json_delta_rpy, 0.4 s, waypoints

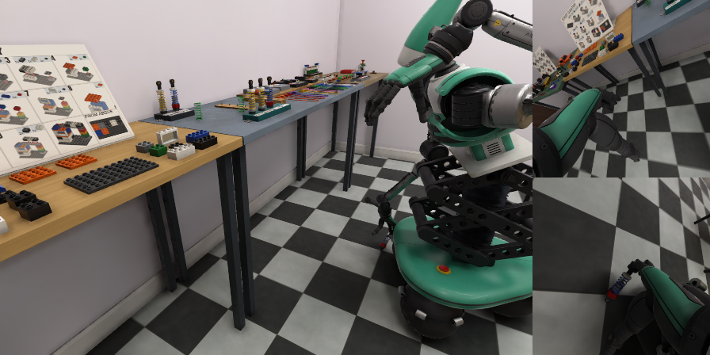R 254 -276 99, 16 28 -95, -63 -72 -31, 96, tips 16 -36 106, 22 130 107, 3 131 108, -12 131 104, -31 124 85. L 362 432 887, -1 -1 -100, -98 -19 1, 96, tips 15 12 123, 21 -106 124, 4 -106 125, -13 -107 122, -28 -104 102. Base. Camera 449 1136 1042, 28 -87 -41, -96 -29 -3

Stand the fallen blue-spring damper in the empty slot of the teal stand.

{"right": {"position": {"x": 6.6, "y": 5.8, "z": 8.6}, "rotation": {"roll": -2.4, "pitch": 1.6, "yaw": 0.0}, "thumb": {"thumb_x": 0.2, "thumb_y": -0.1, "thumb_z": 0.0}, "index": {"index_x": -6.0, "index_y": 0.2, "index_z": -2.0}, "middle": {"middle_x": 6.0, "middle_y": -2.3, "middle_z": 1.0}, "ring": {"ring_x": -0.2, "ring_y": 0.1, "ring_z": 0.0}, "little": {"little_x": -0.4, "little_y": 1.1, "little_z": -1.5}}, "left": {"position": {"x": -0.1, "y": 0.0, "z": 0.1}}, "base": {"forward": -0.1, "left": 0.1, "turn_left": 0.0}}
